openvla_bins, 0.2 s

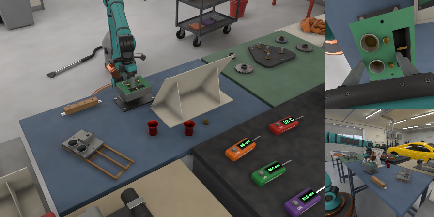R -179 -142 1651, 0 78 62, 54 53 -66, 77. Base. Camera 1030, 0 -78 -62

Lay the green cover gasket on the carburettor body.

128 128 128 128 128 128 172 128 128 128
